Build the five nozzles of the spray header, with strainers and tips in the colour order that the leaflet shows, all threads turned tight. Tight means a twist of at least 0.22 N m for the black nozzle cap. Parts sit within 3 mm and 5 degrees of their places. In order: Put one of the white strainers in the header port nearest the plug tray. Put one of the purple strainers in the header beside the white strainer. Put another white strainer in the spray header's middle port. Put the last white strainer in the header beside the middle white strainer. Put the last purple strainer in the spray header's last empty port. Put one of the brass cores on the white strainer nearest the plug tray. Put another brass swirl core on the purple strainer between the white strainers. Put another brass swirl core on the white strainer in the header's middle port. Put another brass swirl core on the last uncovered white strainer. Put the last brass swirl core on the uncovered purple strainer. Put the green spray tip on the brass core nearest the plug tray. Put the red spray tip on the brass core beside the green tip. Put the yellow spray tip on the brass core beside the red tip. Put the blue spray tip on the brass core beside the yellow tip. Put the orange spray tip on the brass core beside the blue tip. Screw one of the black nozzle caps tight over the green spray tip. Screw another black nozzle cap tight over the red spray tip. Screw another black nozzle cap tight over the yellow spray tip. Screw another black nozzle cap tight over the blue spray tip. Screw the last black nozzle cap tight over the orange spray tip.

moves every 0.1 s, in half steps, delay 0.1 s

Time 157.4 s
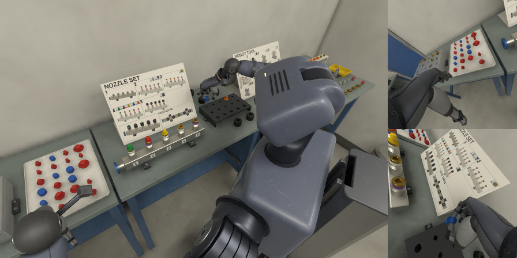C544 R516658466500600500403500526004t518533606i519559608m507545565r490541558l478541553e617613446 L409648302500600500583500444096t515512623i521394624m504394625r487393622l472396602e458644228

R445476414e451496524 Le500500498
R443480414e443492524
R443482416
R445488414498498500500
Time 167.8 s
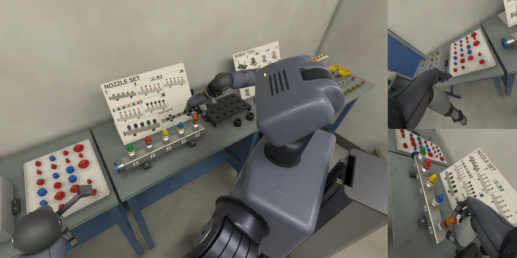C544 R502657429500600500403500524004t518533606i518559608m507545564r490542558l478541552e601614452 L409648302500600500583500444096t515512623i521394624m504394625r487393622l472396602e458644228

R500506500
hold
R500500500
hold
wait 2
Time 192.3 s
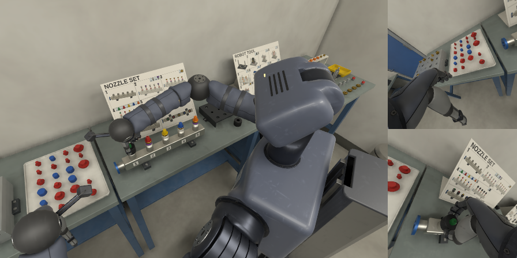C544 R435658385500600500489500599033t516521624i524570625m506569625r490542556l478542551e503604406 L409648302500600500583500444096t515512623i521394624m504394625r487393622l472396602e458644228

R502498498500506500500
hold
Rt501519496m500490497r500501499
Rt500509499i499494499m500495499
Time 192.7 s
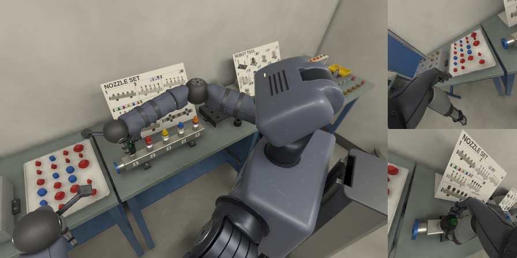C544 R435658385500600500495500600034t516521624i524570625m506569625r490543556l478542551e502604406 L409648302500600500583500444096t515512623i521394624m504394625r487393622l472396602e458644228

R502500496500498500500t499500500i500501500m500501500r500499500
R502500496500496500500t500498500i500502500m500502500r500499500
Rt500497500i500503500m500503500
R500500498502486500500t500496500i500503500m500503500
R500500500500466500500t500495500i500506500m500507500r500499502l500499502
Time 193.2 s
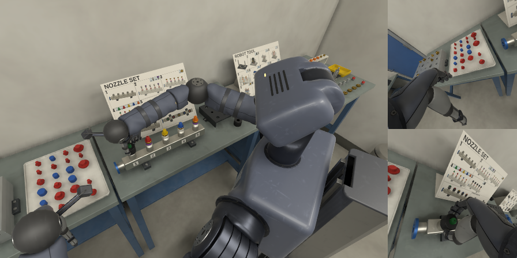C544 R435658384500600500492500600039t516519624i524574626m506573626r490542556l478542551e503604407 L409648302500600500583500444096t515512623i521394624m504394625r487393622l472396602e458644228

R500498502500440500500t499497500i499506500m500507499r500499506l501498503
R500498502500416500500t499498500i499504500r500499506l501498506
R502500502500404500500i499500500m501501500r500499504
R502500502500400500500i500499500r500500502l500500503e557498578
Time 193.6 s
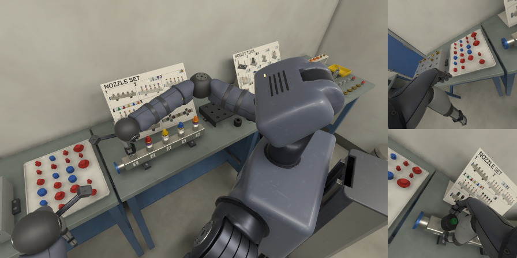C544 R435658384500600500446500584050t515515624i524580626m506580625r490541562l479539556e510603419 L409648302500600500583500444096t515512623i521394624m504394625r487393622l472396602e458644228

R500500500498398500500r500500502l500500502
R500498500498396500500m500499500r500500502l500500502e556510564
R500500502498400500500r500500502
R500500502498406500500r500500502e539512539
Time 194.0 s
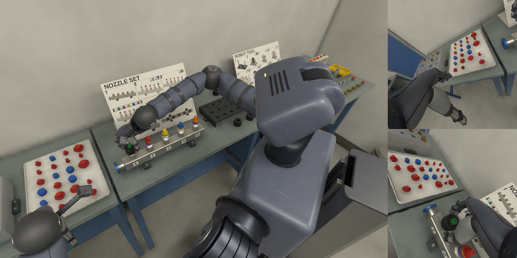C544 R435658384501600500403501524049t515515624i524579626m507579626r490540564l478539559e521605433 L409648302500600500583500444096t515512623i521394624m504394625r487393622l472396602e458644228

R500500502498412502500
R498498502498416502500e519520517
R500500500498418500500
R498500500500418500500
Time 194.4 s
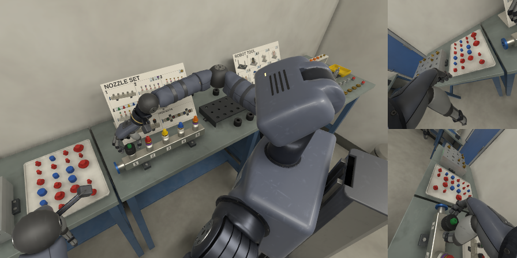C544 R436658384500600500408500461049t515515624i524579626m506579626r490540566l478539559e525609437 L409648302500600500583500444096t515512623i521394624m504394625r487393622l472396602e458644228

R498502500500416500500e477538483
R500500502500410500500
R500498500500404500500e448524450
R500500500500400500500
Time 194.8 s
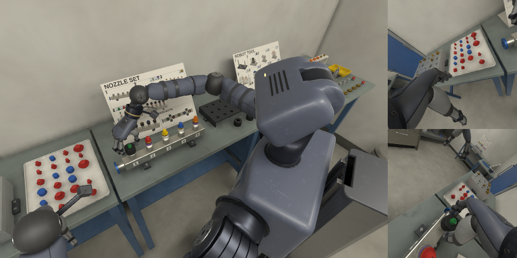C544 R435658385500600501449501414049t515515624i524579626m506579626r490540566l478539559e518616430 L409648302500600500583500444096t515512623i521394624m504394625r487393622l472396602e458644228

R498500498500400500500
R500502498500406500500e427482394 Le500498500
R500500498500420500500
R500498502502442500500
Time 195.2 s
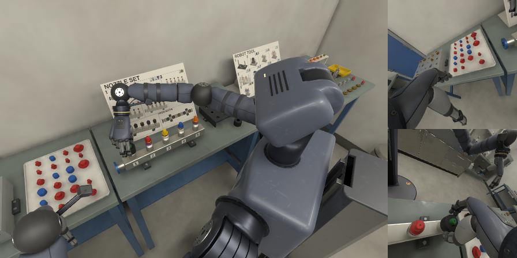C544 R435659384500600499516499401049t515515624i524579626m506579626r490540566l478539559e504614409 L409648302500600500583500444096t515512623i521394624m504394625r487393622l472396602e458644228

R502498502502470500500
R502498502
hold
hold
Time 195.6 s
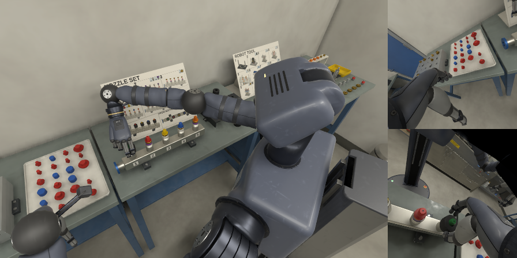C544 R435658384500600499535499406049t515515624i524579626m506579626r490540566l478539559e500613402 L409648301500600500583500444096t515512623i521394624m504394625r487393622l472396602e458644228

hold
hold
hold
R500500502
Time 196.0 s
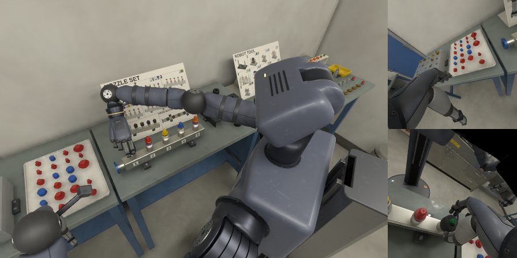C544 R435658384500600500535500406049t515515624i524579626m506579626r490540566l478539559e500613402 L409648302500600500583500444096t515512623i521394624m504394625r487393622l472396602e458644228

hold
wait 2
Rt500505500i500494500m500495500
R500500500500502500500
Rt500505500i500494500m500495500
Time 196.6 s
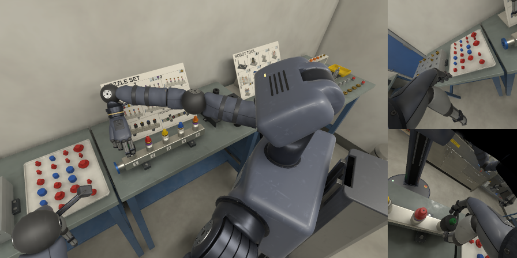C544 R435658384500600500535500406044t515517624i524576626m506576626r490540566l478539559e500613402 L409648302500600500583500444096t515512623i521394624m504394625r487393622l472396602e458644228

R500500500500502500500t500504500i500494500m500495500
R500500500500502500500t500499500i500494500m500495500
R500500500500502500500i500494500m500494500
R500500500500504500500t500502499i500498499m500499499
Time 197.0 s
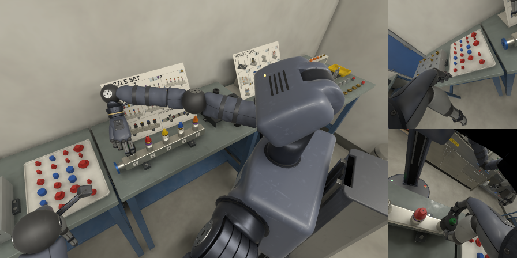C544 R435658384500600500533500406037t515519625i524570626m506571626r490540566l478539559e501613402 L409648302500600500583500444096t515512623i521394624m504394625r487393622l472396602e458644228

R500500502500508500500t500511498i499496498m500497498r500500499l501500499
R500500502500524500500t501519496i499493497m500494497r500500497l501500497e522498547 Le500500500
R500500502500542500500t502522495i499489497m499491497
R502500502500566500500r500500497
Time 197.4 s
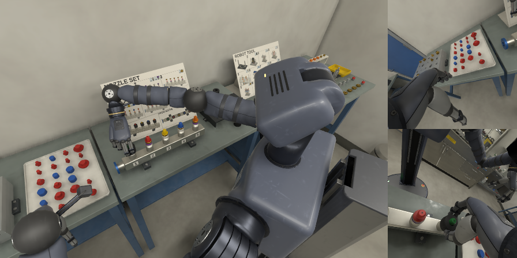C544 R435658384500600500521500402034t515521624i524569625m507570625r490540564l479539557e505613412 L409648302500600500583500444096t515512623i521394624m504394625r487393622l472396602e458644228

R500500500500584500500i498489498r500500497l500500498
R500500500500594502500l500500498e571494594
R500500500498600502500r500500497l500501498
R502498500498596502500r500500497l500501498e558458558
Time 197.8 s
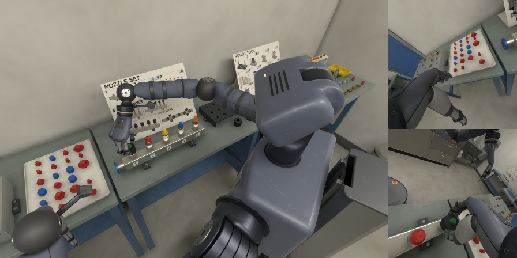C544 R435659384500600501461501408033t514522624i524569625m506570625r490540561l479540555e518612431 L409648302500600500583500444096t515512623i521394624m504394625r487393622l472396602e458644228

R500500500498588502500e543436535
R500500500500580500500r500501498l500501498
R502498500500576500500t504518496r499501498l500501498
R500500500500574500500
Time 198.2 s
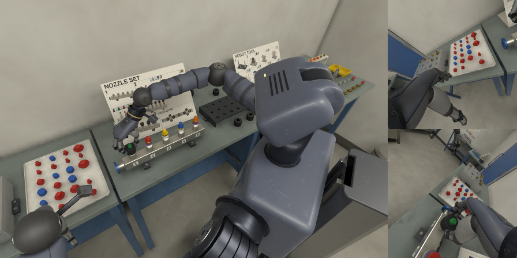C544 R435659384500600500414500449033t513522624i524569626m505570625r491541558l479541553e525599435 L409648302500600500583500444096t515512623i521394624m504394625r487393622l472396602e458644228

R502500500500574500500t505519496r499501499
R502500500502576500500e485468476
R502500498502580500500i498488497m501491497r500502499e475488473
R500500498502588500500
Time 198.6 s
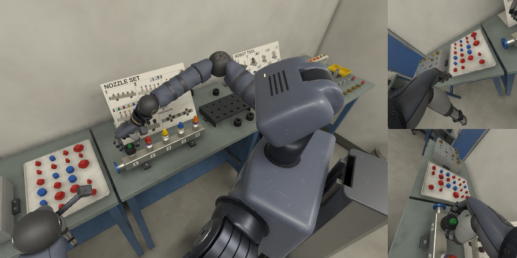C544 R435659384500600499400500501033t515522624i524570626m505570625r490542557l478542551e523591430 L409648302500600500583500444096t515512623i521394624m504394625r487393622l472396602e458644228

R500500498502596500500
R500500498502602500500e446486430
R500500498502604500500
R500498498502602498500
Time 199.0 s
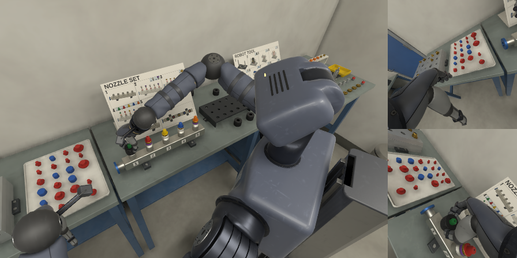C544 R435659385499600499425500566033t515522624i524570626m506570625r490543556l478542551e513589418 L409648302500600500583500444096t515512623i521394624m504394625r487393622l472396602e458644228

R500498496502600498500e446552436
R500498496502588498500e452584451
R500500498500570500500e463582461
R502500498500542500500
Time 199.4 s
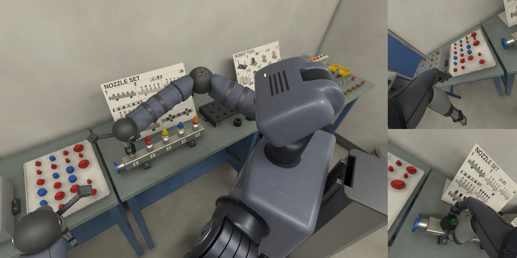C544 R435659385500600500482500598033t515522624i524569626m506570625r490543556l478542551e503602407 L409648302500600500583500444096t515512623i521394624m504394625r487393622l472396602e458644228

hold
hold
R500500496500500498500t504517496i498489497m500492497
Rt504519495i498488497m500491497
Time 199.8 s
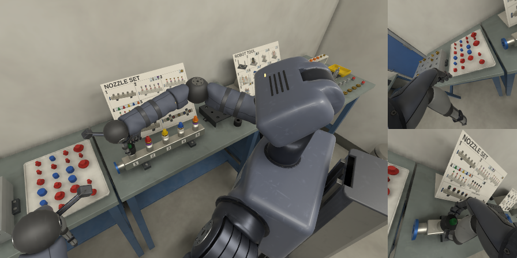C544 R435659385499600500494500600033t515522624i524569626m506570625r490543556l478542551e502604405 L409648302500600500583500444096t515512623i521394624m504394625r487393622l472396602e458644228

Rt504517496i498489497m500492498
Rt503515497i499491498m500493498
Rt501505499i499496499m500497499
R500498498500498500500t500499500i500501500m500501500
Rt500498500i500502500m500502500
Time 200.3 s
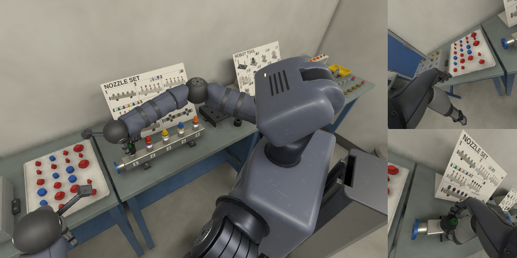C544 R435659385500600500494500600035t515521624i524571626m506571625r490543556l478542551e502603405 L409648302500600500583500444096t515512623i521394624m504394625r487393622l472396602e458644228

R500500498500496500500t500497500i500503500m500503500
R500500498500480500500t500496500i500503500m500504500
R500500500500460500500t500495500i500507500m500506500r500499502l500499503
R500500502500434500500r500498506
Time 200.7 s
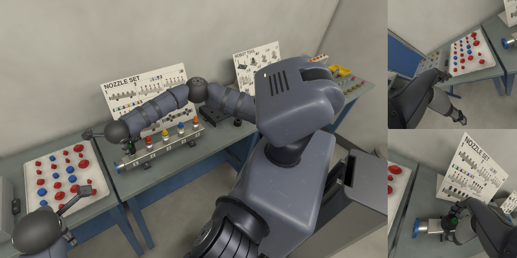C544 R435659384500600500483500599042t515518624i524574626m506575625r490543556l478542551e504603409 L409648301500600500583500444096t515512623i521394624m504394625r487393622l472396602e458644228

R502500502500410500500t500498500i500503500m500502500r500499504
R502498502500400500500r500497504l501498503
R502498502500398500500r500498504l501498503e556498576
R502500502500398500500l501499503
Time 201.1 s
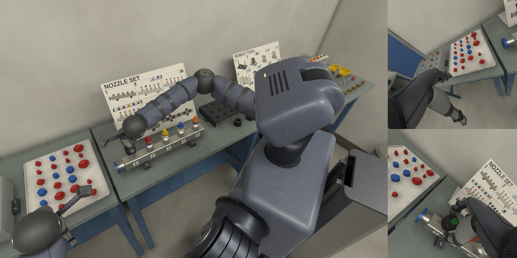C544 R435659384500600500427500569049t515515624i524579626m506579625r490540561l478539555e514602424 L409648302500600500583500444096t515512623i521394624m504394625r487393622l472396602e458644228

R500500500498398500500e556510562
R500500500498402500500r500501502l500500502
R500498502498408500500e535512535
R500500502498412500500l500500502
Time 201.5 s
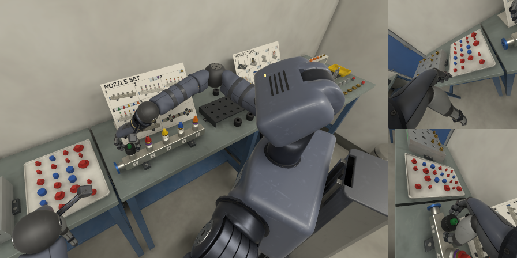C544 R435659384501600501400501502049t515515624i524578626m506579625r490540565l479539558e523604435 L409648302500600500583500444096t515512623i521394624m504394625r487393622l472396602e458644228

R498500502498416500500
R498500502498418500500
R498498502498418502500
R500500500500414500500e475560477
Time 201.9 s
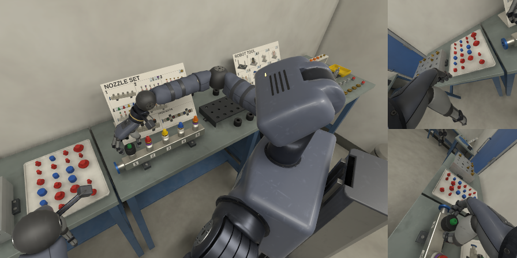C544 R435658384501600500417501444049t515515624i524578626m506579625r490540566l479539560e524612436 L409648302500600500583500444096t515512623i521394624m504394625r487393622l472396602e458644228

R500502500500408500500
R500502500500402500500
R500500500500400500500
R500500498500400500500
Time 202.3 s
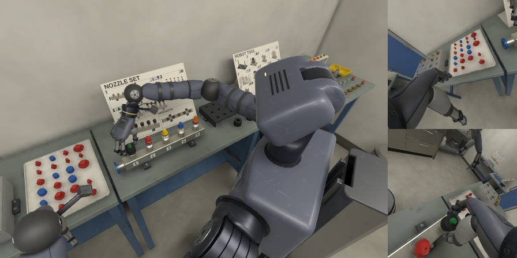C544 R435659385500600500471500404049t515515624i524578626m506579625r490540566l479539560e513619424 L409648302500600500583500444096t515512623i521394624m504394625r487393622l472396602e458644228

R500500498500412500500e431470396
R500500498502428500500e439458394
R500496502502450500500
R502496502502476500500
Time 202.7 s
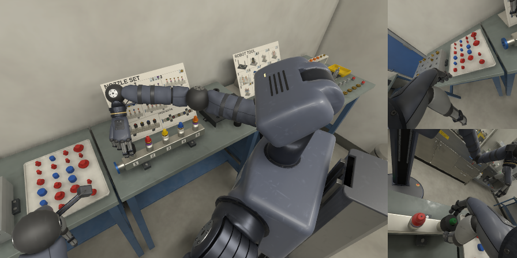C544 R435659384500600499529499404049t515515624i524578626m506579625r490540566l479539560e500613403 L409648302500600500583500444096t515512623i521394624m504394625r487393622l472396602e458644228

hold
R500500504
hold
hold
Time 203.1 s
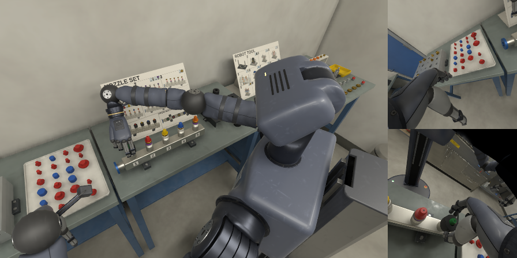C544 R435659384500600499535499406049t515515624i524578626m506579625r490540566l479539560e500613400 L409648302500600500583500444096t515512623i521394624m504394625r487393622l472396602e458644228

R500500498502502500500t500505500i500494500m500495500
hold
R500500502500502500500i500493500m500495500
Rt499500500i500493500m500495500
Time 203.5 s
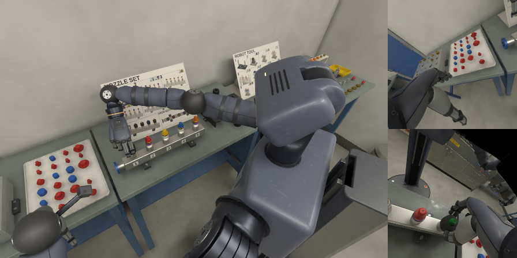C544 R435659384500600500534500406041t515518624i524573626m506574625r490540566l479539560e500613401 L409648302500600500583500444096t515512623i521394624m504394625r487393622l472396602e458644228

R500500500500502500500t500498500i500493500m500495500
Ri500498499m500495500
R502500502500504500500m500495500
R500500502500508500500i499500499m500497500
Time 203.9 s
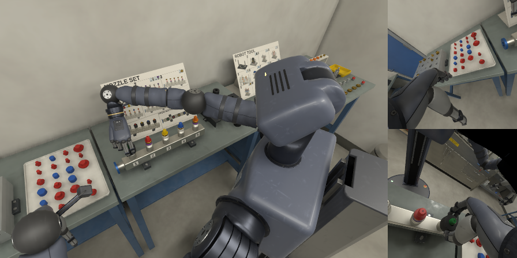C544 R435659384500600500533500406038t515517624i524569626m506570626r490540566l479539560e500613402 L409648301500600500583500444096t515512623i521394624m504394625r487393622l472396602e458644228

R500500502500524502500t501508499i499493499m500497498l500500499
R500500502500544502500t501516498i499489498m500493497r500500497l501500497e539506579 Le498500500
R502500504500566500500t502522496i499487497m499491496
R502500504498584500500t502520496i498488497r500500497
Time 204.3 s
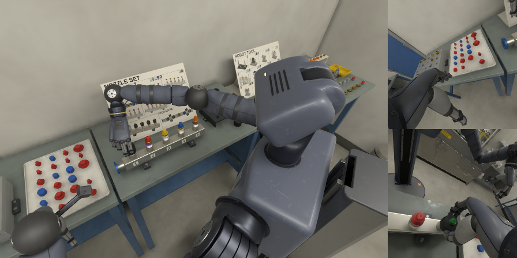C544 R435659384500600501510501401034t514519624i524568625m507568625r490540564l479539558e508614417 L409648302500600500583500444096t515512623i521394624m504394625r487393622l472396602e458644228

R502500504498596502500i498487497m499489497r500500497l501501497e573496598
R502500502500600502500t504519496
R502500502498596500500r500500497e556460556
R502500502498588500500m500489496r500500497l500500498
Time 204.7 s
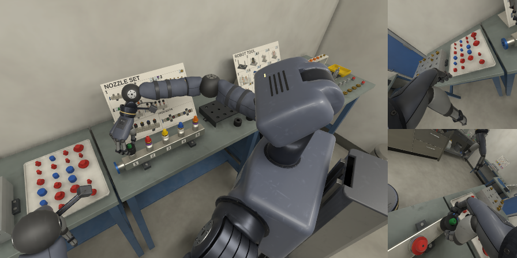C544 R435659384500600501445501417033t513520624i524568626m506568626r490540561l479540555e521610433 L409648302500600500583500444096t515512623i521394624m504394625r487393622l472396602e458644228

R504500502500582500500e531434519
R504500502500578502500m500490496r500501497l500500498
R504500500500576502500
R506500498500578500500e495456484
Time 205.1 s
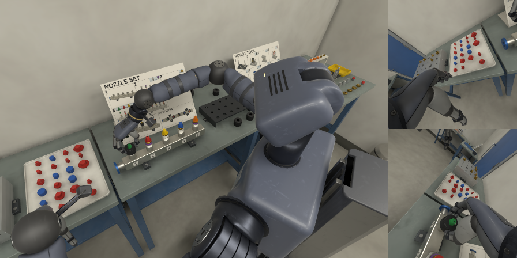C544 R435659384500600500408500461033t514520624i524568626m506568626r490540558l479540553e525597435 L409648302500600500583500444096t515512623i521394624m504394625r487393622l472396602e458644228

R504500498500582500500t505519496i498486496r499501499l500501499e483482481
R504500498500588500500
R504500498500594500500
R504500496502600500500r500502499l500501499
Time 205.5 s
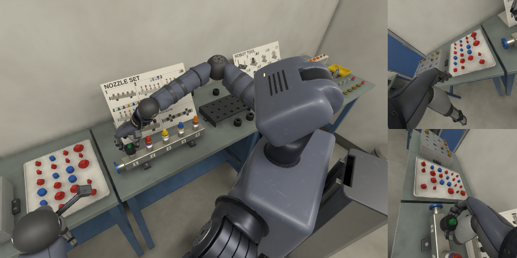C544 R435659385500600499402500522033t514520624i525568626m506568625r490541557l478541551e520594429 L409648302500600500583500444096t515512623i521394624m504394625r487393622l472396602e458644228

R504500496502602500500e444486428
R502500494502604500500
R502500494500604500500
R500498494500598500500e448550434
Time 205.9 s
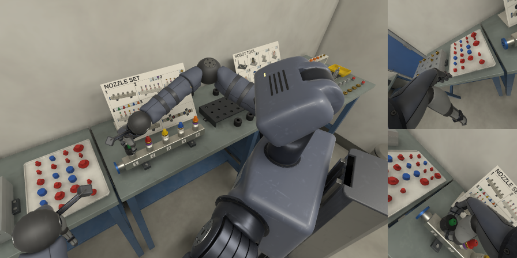C544 R435659385499600500443500582033t514520624i525568626m506568625r490543556l478542551e509593414 L409648302500600500583500444096t515512623i521394624m504394625r487393622l472396602e458644228

R500498494502582498500e456576447
R500500494500560498500
R500500494500532500500
hold
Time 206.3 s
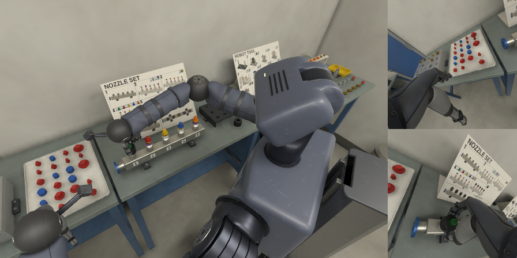C544 R435659385500600500492500600033t514520624i525568626m506568625r490543556l478542551e503604406 L409648302500600500583500444096t515512623i521394624m504394625r487393622l472396602e458644228

hold
R500500494500500498500
hold
R500500494500500500500
